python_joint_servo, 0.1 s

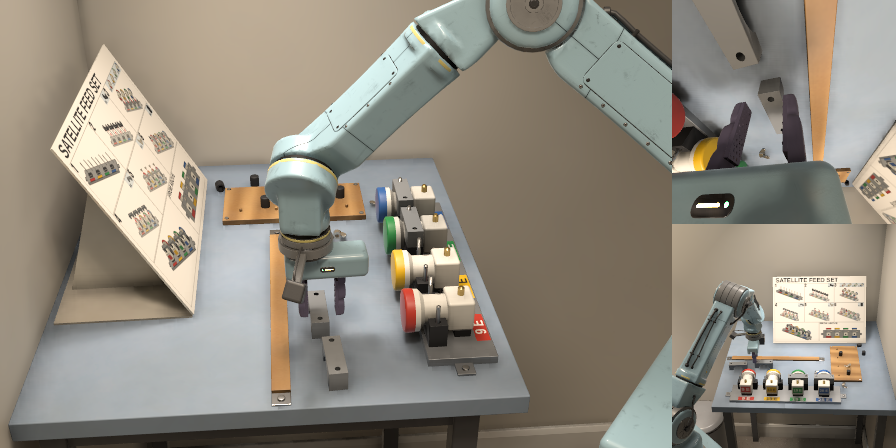R joints -11 48 21 91 -36 53 74, 578 231 51, -1 0 -100, 73 68 -1, 35. Torso joints 513. Base. Camera -3 929 692, 53 -69 -49, -80 -61 -1
arm.servo_j([-0.190, 0.842, 0.364, 1.588, -0.627, 0.921, 1.292])
arm.gripper.move(0.035)
torso.move(0.513)
base.move(0.000, 0.000, 0.000)

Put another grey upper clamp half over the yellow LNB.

arm.servo_j([-0.193, 0.852, 0.360, 1.588, -0.627, 0.908, 1.298])
